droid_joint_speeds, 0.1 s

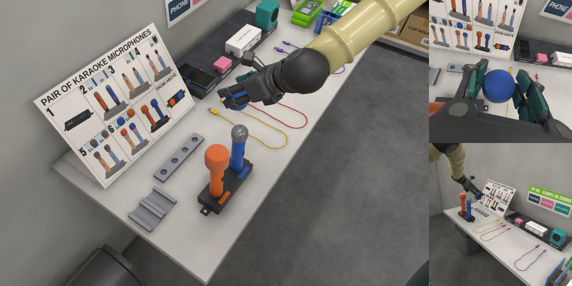R joints 131 21 55 120 63 56 102, 736 53 252, 71 10 -69, 14 -99 0, 56. Torso joints 638. Base. Camera 287 470 815, 49 -38 -79, -61 -79 1

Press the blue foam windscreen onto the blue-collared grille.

[0.02, -0.18, 0.12, 0.03, 0.06, 0.10, 0.15, 0.58, 0.000, 0.000, 0.000, 0.00]
